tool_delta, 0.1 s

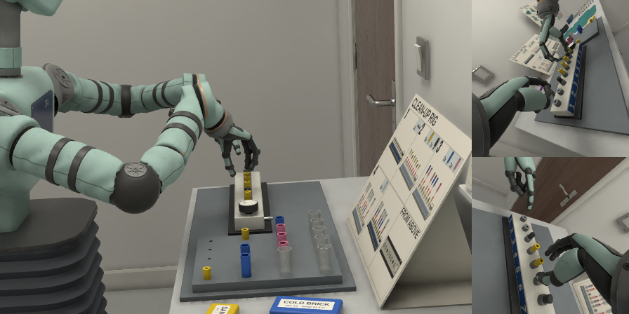R -22 467 1655, 6 100 4, 77 -7 64, 34, tips 13 16 104, 20 63 106, 5 63 105. L -51 480 1840, 17 96 -20, -62 26 74, 0, tips 28 -65 80, 24 -92 102, 5 -34 53. Base. Camera 576, -2 26 97, 100 7 0

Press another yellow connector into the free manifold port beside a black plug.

R467462498501500500499t500500500i500500499m500500500 L498501501500500500500t500499500i500500500m500499500 B500500500
